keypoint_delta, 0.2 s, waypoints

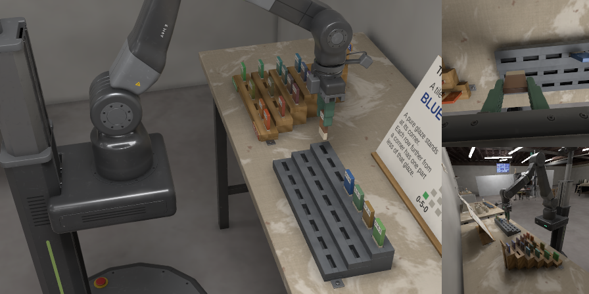R 229 807 1209, 0 100 0, 20 0 -98, 35. Base. Camera 1802, -2 59 80, 100 3 0

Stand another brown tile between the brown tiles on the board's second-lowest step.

R483497552506499465492500533 B500500500
